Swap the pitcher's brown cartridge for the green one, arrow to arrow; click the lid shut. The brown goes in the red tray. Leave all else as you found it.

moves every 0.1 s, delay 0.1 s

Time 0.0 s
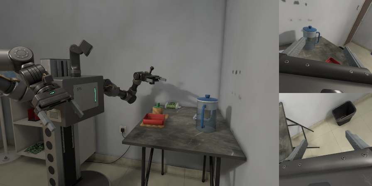C509 R438549400563573475451513414110e336494399 L538529585544507411410503456110e478575664

hold
R500498500 L500498500
R500492500e500492500 L500492500e500492500
R500485500e500485500 L500485500e500485500
R500477500e500479500 L500477500e500478500
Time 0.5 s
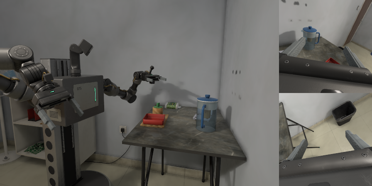C509 R438546400563573475451513414110e336493399 L538527585544507411410503456110e478574664

R499473500e499476502 L499473500e501474501
R500473500e499475502 L500473500e501474501
R500476500e500477501 L500476500e500476500
R500480500e500479500 L500479500e500479500
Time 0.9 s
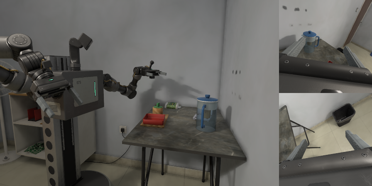C509 R438536400563573475451513414110e335483400 L538516585544507411410503456110e479564665

R500480500e500480500 L500480500e500480500
R500480500e500479500 L500480500e500480500
R500480500e500479500 L500480500e500480500
R500480500e500480499 L500480500e500480500
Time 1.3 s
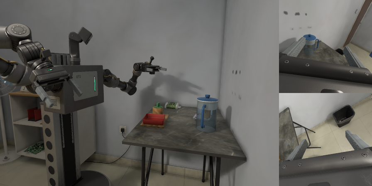C509 R438527400563573475451513414110e335475400 L538508585544507411410503456110e479555665

R500480500e500480499 L500479500e500480500
R500482500e500480499 L500481500e499481499
R500486500e501483497 L500486500e498486498
hold
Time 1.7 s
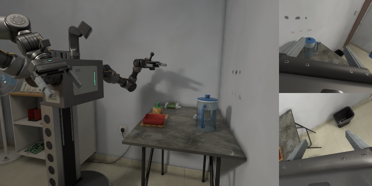C509 R438519400563573475451513414110e335466400 L538499585544507411410503456110e479547665

L500499500
hold
hold
hold
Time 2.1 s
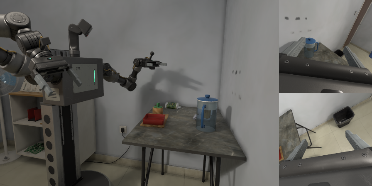C509 R438519400563573475451513414110e336464399 L538499585544507411410503456110e478545664

B500500501
B504500508
B510500521
L501500501 B517501538
B523501552
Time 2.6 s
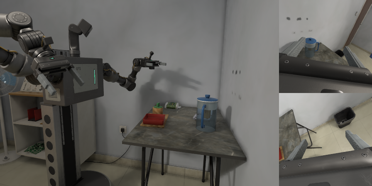C509 R442518401564573476453513413110e341464397 L538498588546507412411503454110e477545666

R503500501 B529502562
R502499501 L500501501 B533502570
B534502574
B534502574
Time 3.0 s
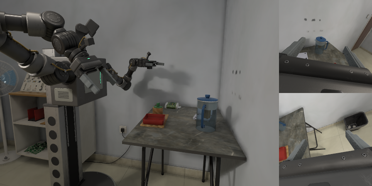C509 R476519408567573488469513406110e376464387 L538499609561507421421503439110e464545675

B533502573
B531502568
B526502556
B521501543
